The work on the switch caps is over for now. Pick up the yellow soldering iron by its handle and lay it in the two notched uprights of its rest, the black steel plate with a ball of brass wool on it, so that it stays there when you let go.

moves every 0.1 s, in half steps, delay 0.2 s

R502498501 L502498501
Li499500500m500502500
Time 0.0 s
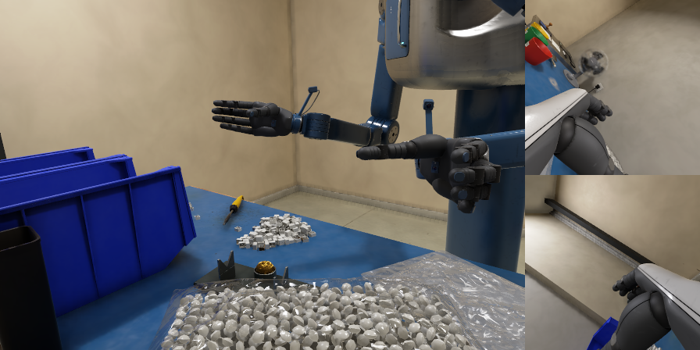C513 R474518523427484433434488574136t521485675i530648677m506649678r482650673l460647646e614555617 L550530382414488450449506586136t521515675i530352677m506351678r482350673l460353646e690523420

Li497500500m500527498r500515502l500503502
R503498504 Li494500500m501563479r501559491l502531509
L503496504i493500499m502577446r502584458l509576494
Lm503554439r503570425l510586454
Lm502522457r502530440l506554436
L502498501m501504484r501506471l501513452
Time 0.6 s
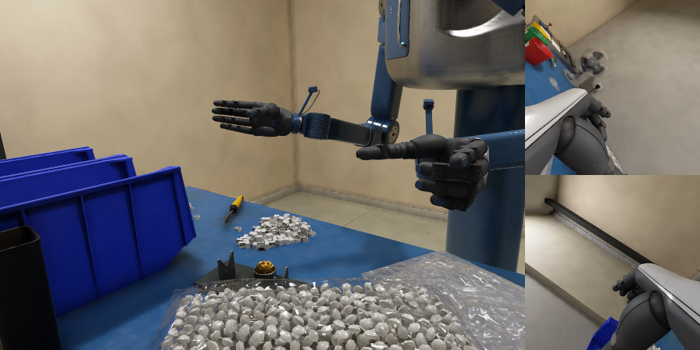C513 R474518523427484433434488574136t521485675i530648677m506649678r482650673l460647646e614555617 L550530382414488450449506586100t521516675i522356678m508434628r484438629l468431637e691523420

Lm500501491r501501495l499498479
Lr501500497l501500495
Lr500499493l501500495e503506515
Lr500499494e509514539
Lm500500499r500500497l501499498e510520558
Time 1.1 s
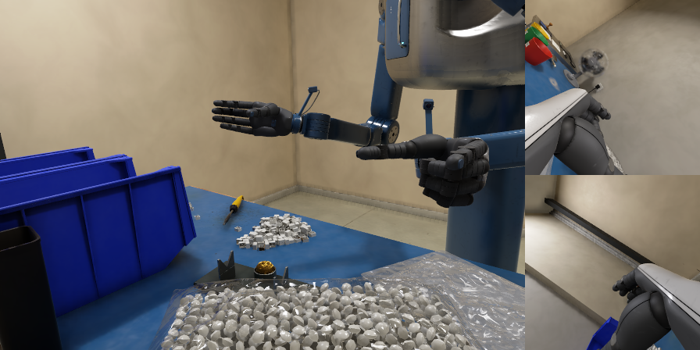C513 R474518523427484433434488574136t521485675i530648677m506649678r482650673l460647646e614555617 L550530382414488450449506586097t521516675i522357678m509438606r486443599l469445588e690523420

Lr500500499e509520564
Le508520566
R502498501 Le506518565
Le503518565
Le501518566
